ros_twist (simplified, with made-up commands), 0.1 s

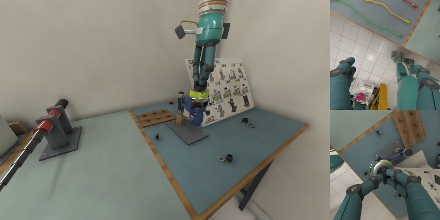R 327 -381 212, 4 -4 -100, 69 -72 5, 2, tips 0 -11 145, 12 8 146, -12 9 146. L 290 342 338, 1 0 -100, 10 -100 0, 126, tips 0 75 145, 12 -74 147, -12 -74 147. Base. Head -46 26. Camera 172 -67 272, 63 -65 -43, -72 -70 0

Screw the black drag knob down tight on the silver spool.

right_twist: {linear: {x: -0.001, y: 0.003, z: -0.001}, angular: {x: 0.06, y: -0.04, z: -1.98}}
right_gripper: {position: 0.000}
right_thumb: {thumb_x: 0.000, thumb_y: 0.000, thumb_z: 0.000}
right_index: {index_x: 0.000, index_y: 0.000, index_z: 0.000}
right_middle: {middle_x: 0.000, middle_y: 0.000, middle_z: 0.000}
left_twist: {linear: {x: 0.000, y: 0.000, z: 0.000}, angular: {x: 0.00, y: 0.00, z: 0.00}}
left_gripper: {position: 0.126}
left_thumb: {thumb_x: 0.000, thumb_y: 0.000, thumb_z: 0.000}
left_index: {index_x: 0.000, index_y: 0.000, index_z: 0.000}
left_middle: {middle_x: 0.000, middle_y: 0.000, middle_z: 0.000}
cmd_vel: {linear: {x: 0.000, y: 0.000}, angular: {z: 0.00}}
head: {pan: 0.00, tilt: 0.00}
